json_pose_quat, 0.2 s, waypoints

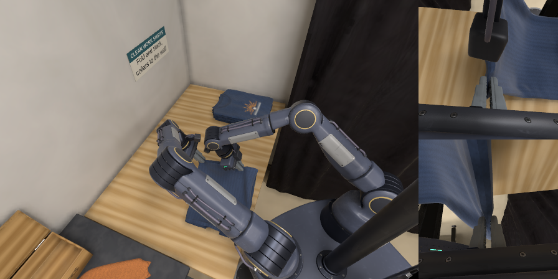R 418 96 183, -16 -46 -87, 78 -60 17, 7. L 525 234 183, -19 -49 -85, -78 60 -17, 5. Base. Camera -65 397 980, 64 -22 -74, -37 -93 -5
{"right": {"position": [0.418, 0.096, 0.183], "rotation": [0.180, 0.876, 0.411, -0.179], "gripper": 0.007}, "left": {"position": [0.525, 0.234, 0.183], "rotation": [0.196, 0.404, -0.873, 0.189], "gripper": 0.005}, "base": [0.000, 0.000, 0.000]}

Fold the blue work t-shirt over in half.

{"right": {"position": [0.431, 0.086, 0.204], "rotation": [0.210, 0.864, 0.428, -0.163], "gripper": 0.001}, "left": {"position": [0.530, 0.231, 0.204], "rotation": [0.177, 0.424, -0.861, 0.219], "gripper": 0.000}}
